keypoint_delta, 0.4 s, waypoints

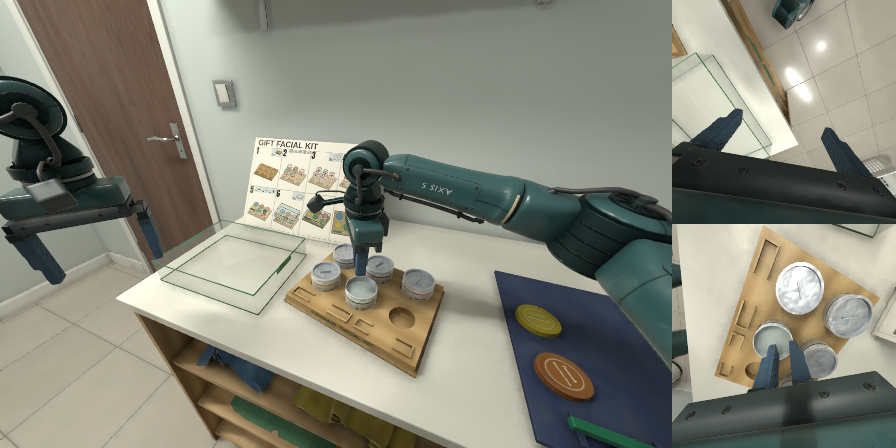R 47 306 369, 0 100 2, -10 -2 99, 16. L -346 225 283, 0 100 0, -87 0 -49, 110. Base. Camera 399, 0 49 87, 100 0 0

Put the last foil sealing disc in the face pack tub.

R614500449498499497503500497 L500500500500499500500500500 B500500500
